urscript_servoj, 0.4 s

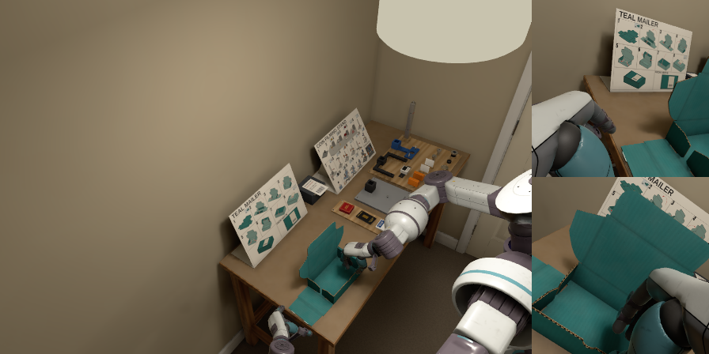R joints 80 22 -86 121 27 -98 89, 546 110 98, 0 0 -100, 100 4 0, 24, tips 21 36 153, 30 80 155, 6 81 154. L joints 21 82 -30 100 141 -28 -22, 579 436 72, -3 -71 -71, -100 6 -1, 85, tips 22 14 152, 22 -129 153, 9 -55 94. Torso joints 512. Base. Camera 35 973 1493, 56 -49 -66, -71 -70 -8
servoj([1.3994, 0.3834, -1.4978, 2.1165, 0.4637, -1.7183, 1.5481]) # right
rq_move(203) # right
set_thumb([0.021, 0.036, 0.153]) # right
set_index([0.030, 0.080, 0.155]) # right
set_middle([0.006, 0.081, 0.154]) # right
servoj([0.3732, 1.4311, -0.5292, 1.7395, 2.4566, -0.4951, -0.3766]) # left
rq_move(72) # left
set_thumb([0.022, 0.014, 0.152]) # left
set_index([0.022, -0.129, 0.153]) # left
set_middle([0.009, -0.055, 0.094]) # left
set_torso([0.512])
set_base([0.000, 0.000, 0.0000])

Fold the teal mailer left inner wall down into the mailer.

servoj([1.3388, 0.3705, -1.5651, 2.0444, 0.3733, -1.6560, 1.5862]) # right
rq_move(230) # right
set_thumb([0.021, 0.041, 0.153]) # right
set_index([0.030, 0.070, 0.155]) # right
set_middle([0.006, 0.074, 0.154]) # right
servoj([0.3815, 1.4167, -0.5375, 1.7371, 2.4376, -0.4905, -0.3691]) # left
rq_move(117) # left
set_thumb([0.021, -0.003, 0.153]) # left
set_index([0.022, -0.115, 0.155]) # left
set_middle([0.009, -0.054, 0.093]) # left
set_base([0.000, 0.000, 0.0001])
